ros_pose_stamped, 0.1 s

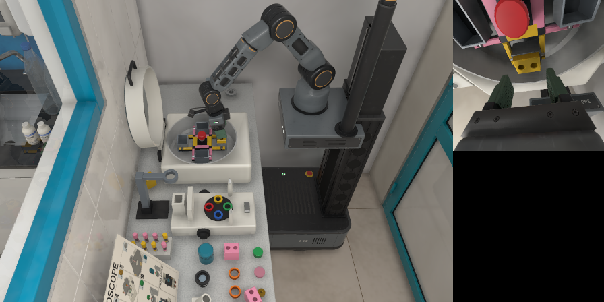R 436 159 160, -22 0 -98, 1 -100 0, 61. Base. Camera 419 1228 1228, 0 -67 -75, -100 1 0
pose: {position: {x: 0.4364, y: 0.1592, z: 0.1600}, orientation: {x: -0.994, y: -0.007, z: 0.108, w: 0.001}}
gripper: {position: 0.0605}
base: {forward: 0.0000, left: 0.0000, turn_left: 0.000}

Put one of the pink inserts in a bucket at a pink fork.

pose: {position: {x: 0.4363, y: 0.1593, z: 0.1960}, orientation: {x: -0.994, y: -0.008, z: 0.109, w: 0.001}}
